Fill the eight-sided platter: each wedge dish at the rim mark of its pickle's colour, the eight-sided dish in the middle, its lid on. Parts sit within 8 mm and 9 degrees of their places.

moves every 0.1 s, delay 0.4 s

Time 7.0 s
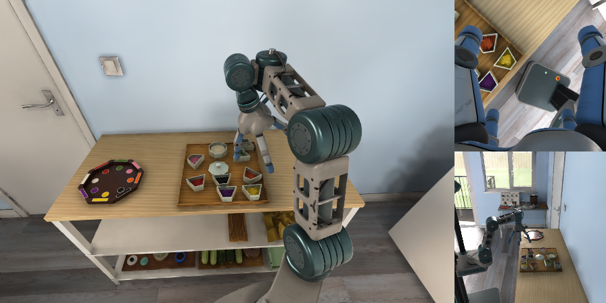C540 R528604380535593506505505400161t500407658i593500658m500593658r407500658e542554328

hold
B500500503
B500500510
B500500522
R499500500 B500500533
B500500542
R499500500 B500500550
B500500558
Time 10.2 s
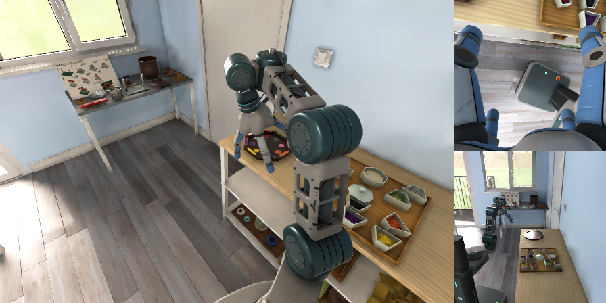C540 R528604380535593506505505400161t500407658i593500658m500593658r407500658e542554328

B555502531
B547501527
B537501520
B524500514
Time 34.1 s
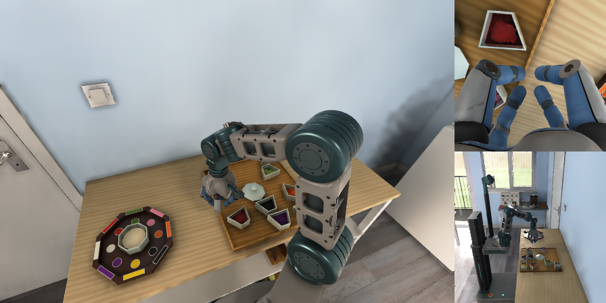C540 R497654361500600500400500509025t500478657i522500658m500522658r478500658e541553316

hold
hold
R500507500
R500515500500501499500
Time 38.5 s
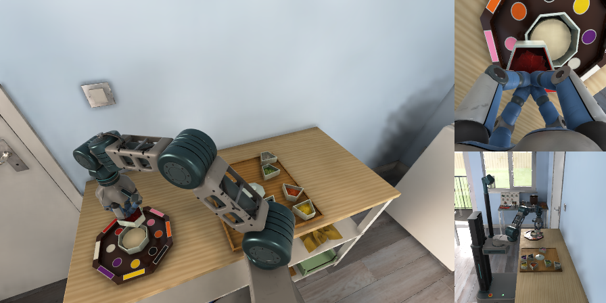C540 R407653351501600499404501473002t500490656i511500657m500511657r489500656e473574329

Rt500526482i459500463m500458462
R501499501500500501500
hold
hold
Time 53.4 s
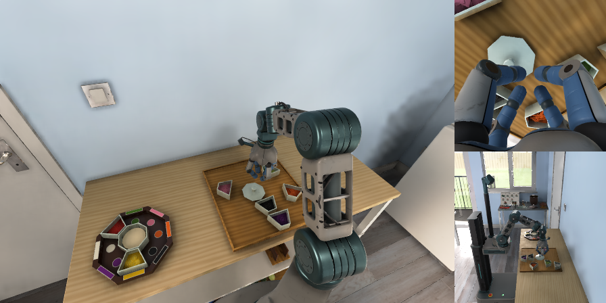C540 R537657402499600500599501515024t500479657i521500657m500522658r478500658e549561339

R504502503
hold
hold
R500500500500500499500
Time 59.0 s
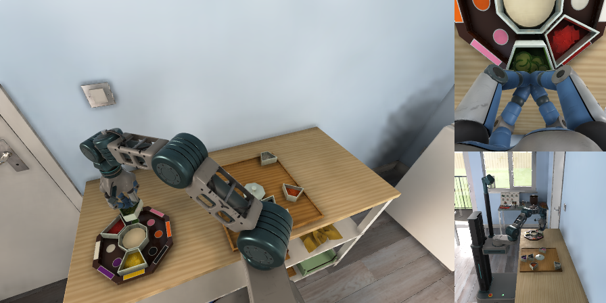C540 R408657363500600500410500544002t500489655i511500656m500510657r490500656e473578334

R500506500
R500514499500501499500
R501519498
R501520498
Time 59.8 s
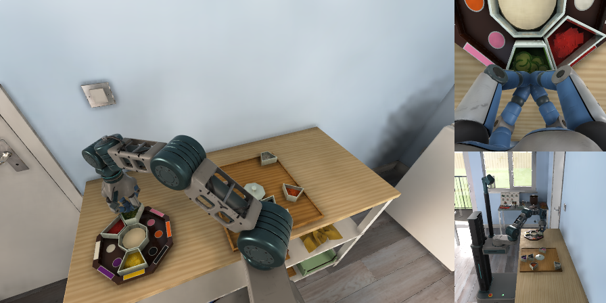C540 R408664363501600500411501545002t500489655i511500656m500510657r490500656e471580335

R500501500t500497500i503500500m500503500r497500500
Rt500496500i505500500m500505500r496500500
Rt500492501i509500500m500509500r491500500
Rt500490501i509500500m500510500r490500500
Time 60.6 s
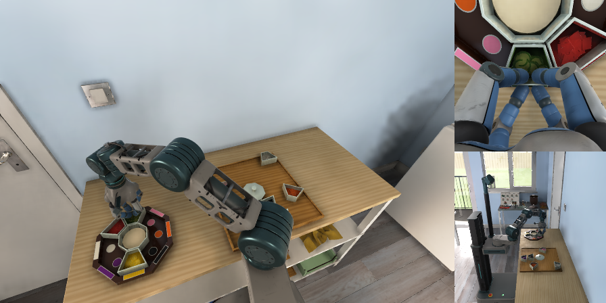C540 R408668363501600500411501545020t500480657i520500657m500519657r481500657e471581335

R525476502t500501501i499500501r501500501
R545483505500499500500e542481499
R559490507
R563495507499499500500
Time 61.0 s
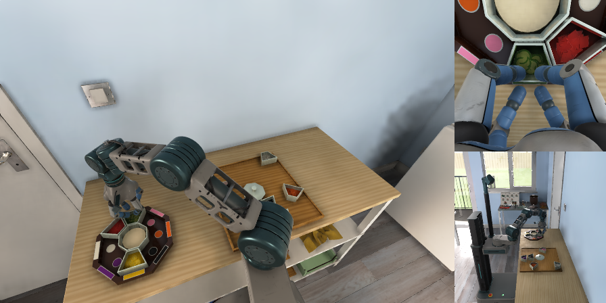C540 R409663363501600500411501545025t500478657i522500657m500522657r478500657e473578335

R562498506499498500500
R563499506
R563499507500498499500
R563498507
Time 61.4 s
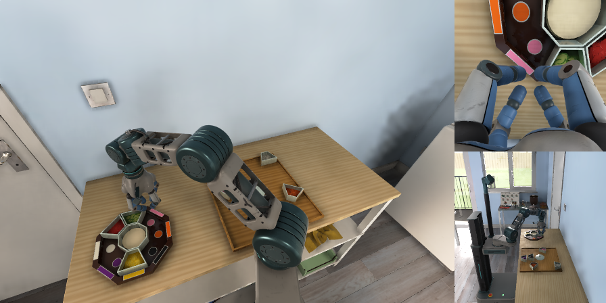C540 R432658365500600500410500544024t500479658i521500658m500522657r479500658e492569334

R563498506499499499500
R563499506499498499500
R562499507
R562499507500499499500
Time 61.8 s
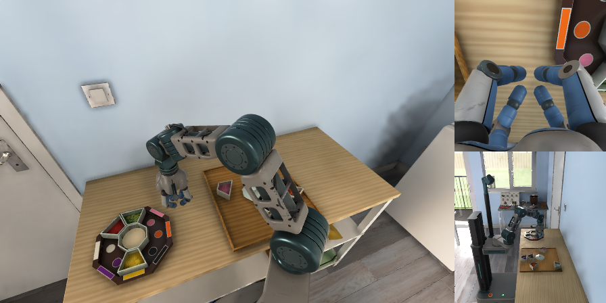C540 R459658368500600501409500541024t500479658i521500658m500522657r479500658e513562331

R563498507500499500500
R563498507500498500500
R563499507
R562500507500499499500
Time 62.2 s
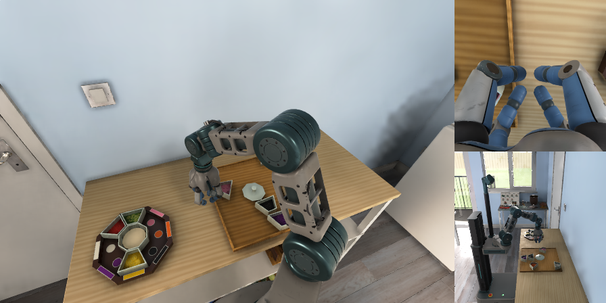C540 R486657371500600500408500539024t500479658i521500658m500522657r479500658e530557326

R562502507500499499500e528501490
R560506506499498499500
R550509504
R536510504
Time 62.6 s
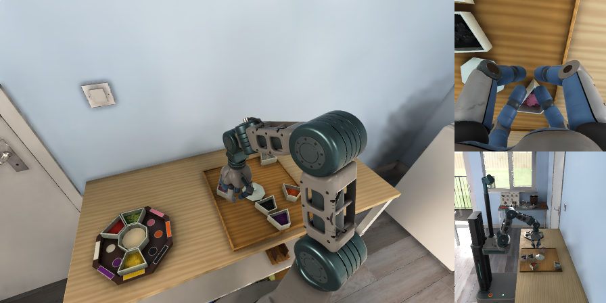C540 R513657374500600500407500537024t500479658i521500658m500522657r479500658e545555320

R519507503
hold
R500500500
hold
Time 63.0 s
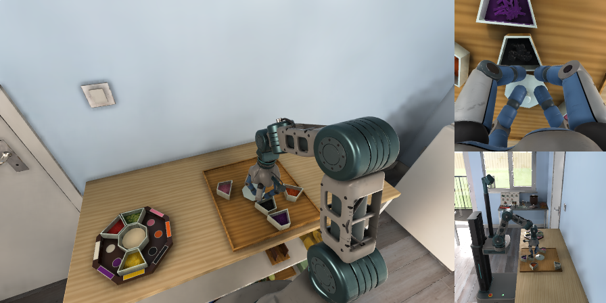C541 R534660376500600499406500535024t500479658i521500658m500522657r479500658e553556319

R500501500
R499508500501499500500
R499514500
R499515500
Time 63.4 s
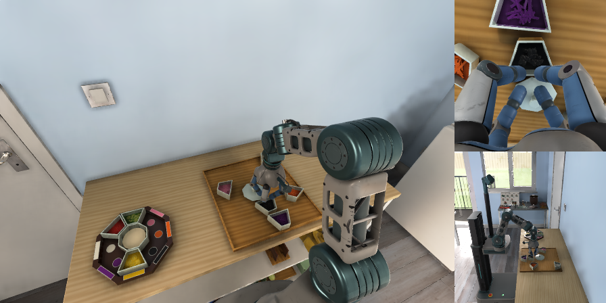C540 R536661376501600500406501535024t500479658i521500658m500522657r479500658e554556319

R499513500t500506500i494500500m500496501r506500500
R499509500
Rt500506499m500495500r506500499
Rt500506500i494500500m500494500r506500500
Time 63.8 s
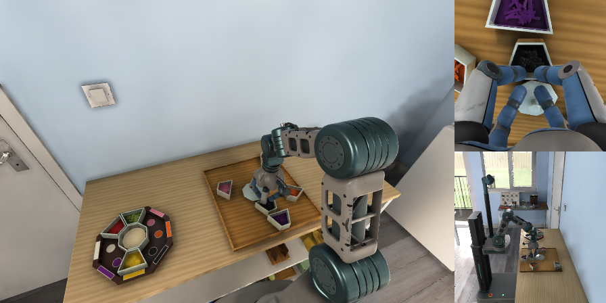C540 R536666376501600500406501534024t500479658i521500658m500522657r479500658e553557321

R500500500t500506500i494500500m500494500r506500500
Ri494500500m500495500
Rt500499499i499500499r500500499
Rt500513492i481500488m500482489r519500488
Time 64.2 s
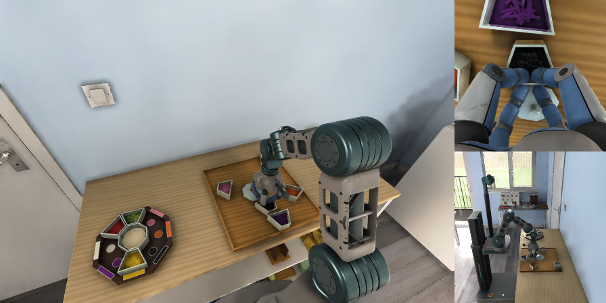C540 R536668376501600500406501534012t500485658i515500658m500517658r485500658e552557323

Rt500524484i466500474m500467475r535500474
Rt500532477i456500461m500457462r544500462
Rt500530478i458500463m500459464
Rt500529479m500460465r541500464
Ri459500464
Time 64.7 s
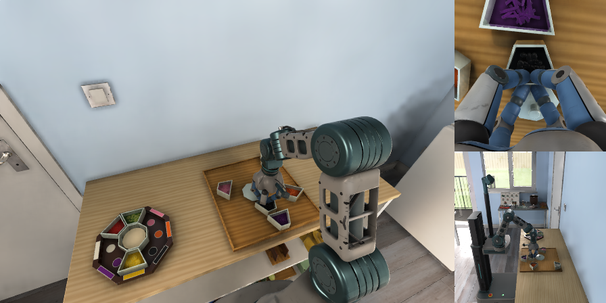C540 R536668376501600500406500534005t500488657i512500657m500512657r488500657e552557323

R500498500
R500490500
R499480500
R495467498500504500500
R488460495500510500500
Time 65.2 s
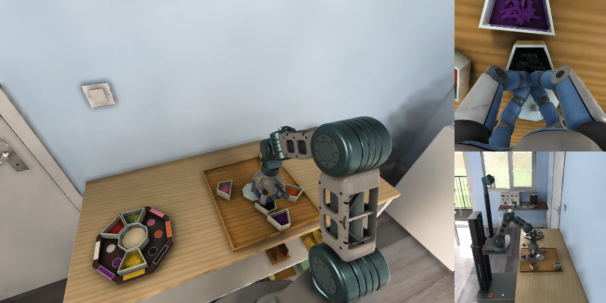C540 R536668376501600500406500534002t500490656i510500657m500511656r489500657e552557322

R473471489500522501500
R459487482500533501500
R451497478499538500500
R450499476499540500500
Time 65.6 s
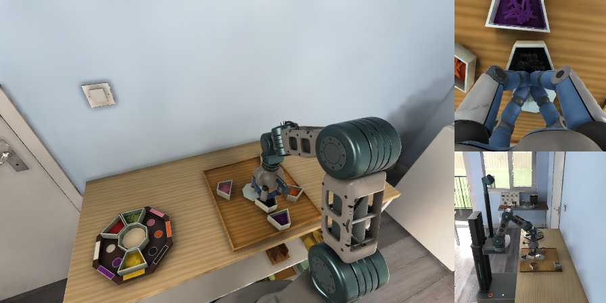C541 R534658376501600501408500539002t500490656i510500657m500511656r489500657e554554316

R451500475499540500500
R451500474500540501500
R450500472500540501500
R449500471500540501500e482502504
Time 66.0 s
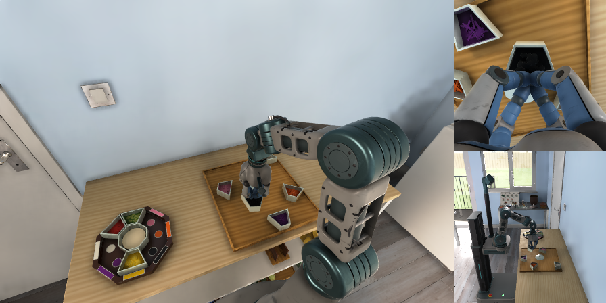C540 R517652368501600501436500577002t500490656i510500657m500511656r489500656e549552313

R449500470499540501500e479504504
R449500469499540501500e476505504
R447500470500540501500
R447500470500539501500
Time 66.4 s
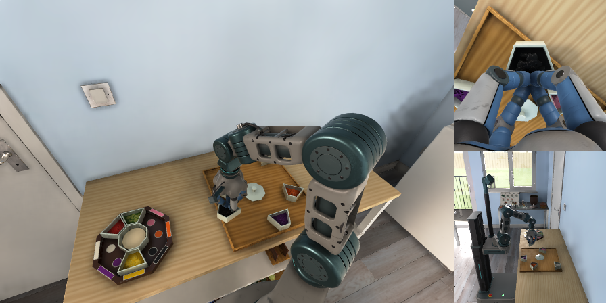C540 R495652356501600501490499599002t500490656i510500657m500511656r489500656e541552314

R447500469500538501500
R447501470500537501500
R449505472500535501500
R453509475500532501500
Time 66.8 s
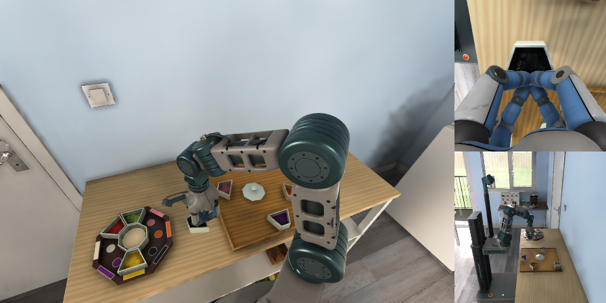C540 R473652343501600501547499588002t500490656i510500657m500511656r489500656e529554316

R463509480500525501500
R474508486500518501500
R487505493500510501500
hold
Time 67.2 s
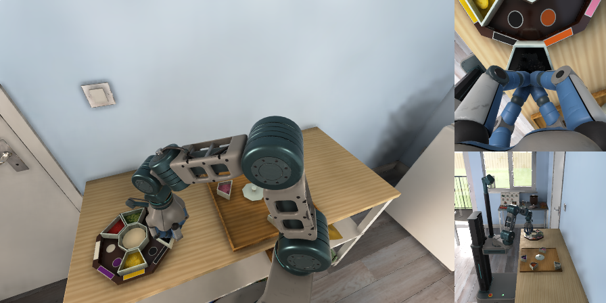C540 R451654331501600501585499553002t500490656i510500657m500511656r489500656e511557316

hold
Rt500528480i459499464r541499464
R500500501i459499464r541499464
R501506502i459499464r541499464
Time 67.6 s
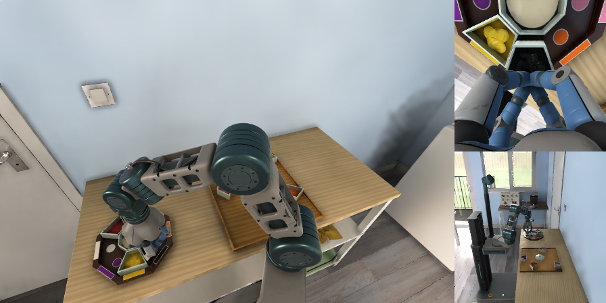C540 R441657325501600501595499532002t500490656i510500657m500511656r489500656e505559316

R501513503i459499464r541499464
R501518503i459499464r541499464
R499520502i459499464r541499464
R499518500i459499464r541499464
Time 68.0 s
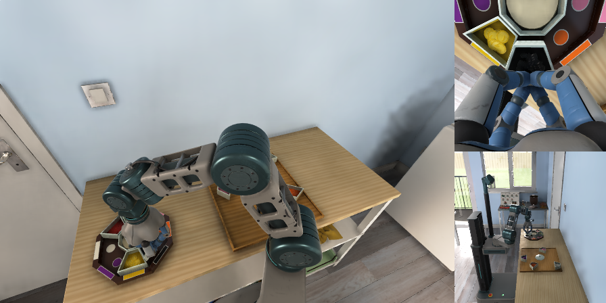C540 R441657326500600500595500532002t500490656i510500657m500511656r489500656e505560316

R500514500t500522486i467499475m500468476r533499475
R500508500t500508496i488499493m500488493r512499493
R500503500t500499500i501500500m500501500r499500500
Rt500497500i503500500m500503500r497500500
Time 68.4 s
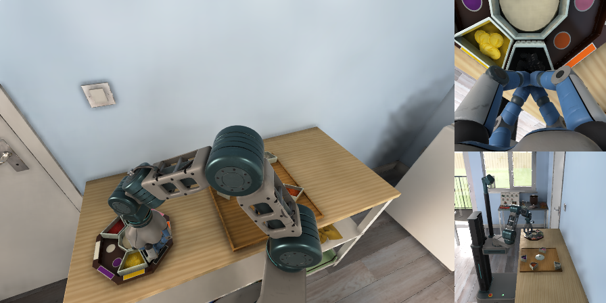C540 R441665327500600500595499532002t500490656i510500657m500511656r489500656e501562317

Rt500495500i505500500m500504500r495500500
Rt500491500i509500500m500509500r491500500
Rt500490500i510500500m500510500r491500500
R500500500500501500500t500494500i507500500m500507500r494500500
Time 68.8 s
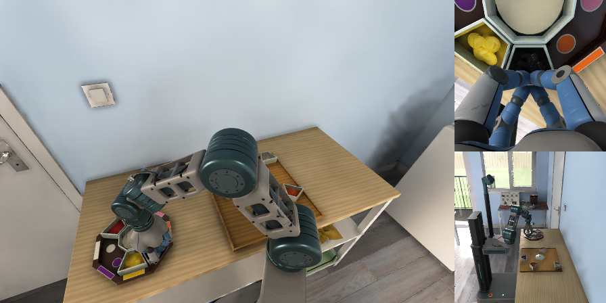C540 R441668327500600500595500532006t500488657i512500657m500513657r487500657e500563317

R500498500i502500500m500502500r498500500
R501487501500500500500
R504476504500499500500t500501500
R518476518500497500500
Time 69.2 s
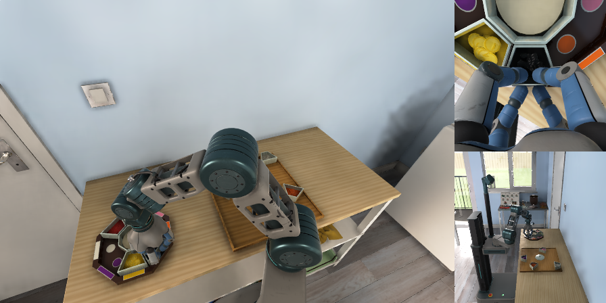C540 R441668326500600500595500532024t500479657i521500657m500521657r479500657e500563317

R532483534500496500500
R541490544500495500500
R543495546500494500500
R544498546500493499500
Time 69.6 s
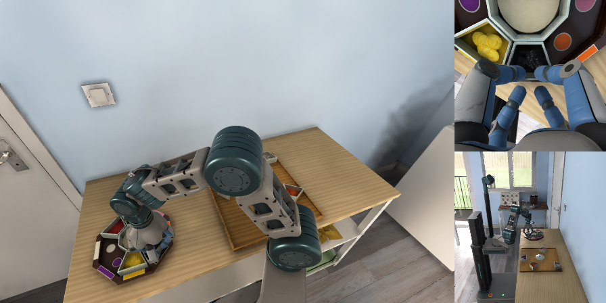C540 R442661328500600501594500533025t500478657i522500657m500522657r478500657e506560318

R544498547500493499500e526501509
R544498547500494500500
R544498546500494500500
R543499546500494500500
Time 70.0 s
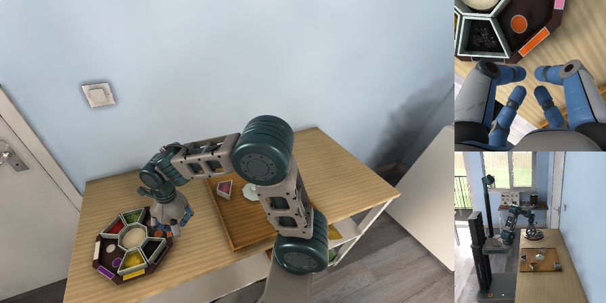C540 R460658347499600500591500541024t500479657i522500657m500522657r478500657e519557322

R543499546500494499500
R544502546500493500500
R542506544500494500500
R535509537501495500500
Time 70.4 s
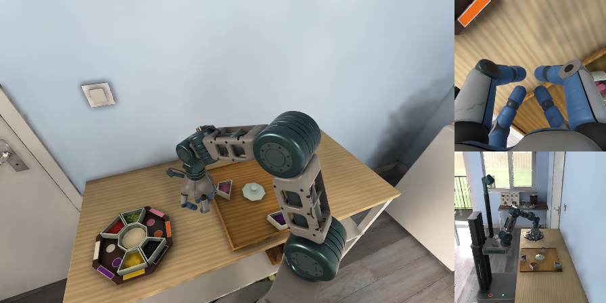C540 R478657367499600500587501549024t500479657i522500657m500522657r478500657e528558326

R525510528501496500500
R513507515
hold
hold
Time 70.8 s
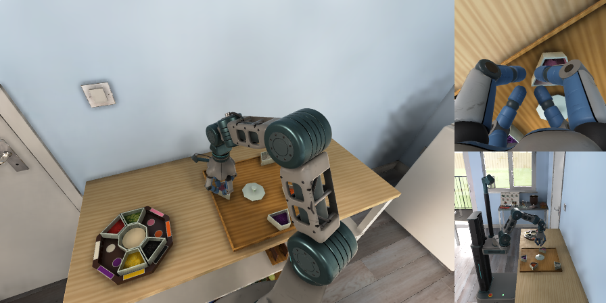C541 R497658386499600499582501557024t500479657i522500657m500522657r478500657e533560334

hold
hold
hold
R500507499500500499500
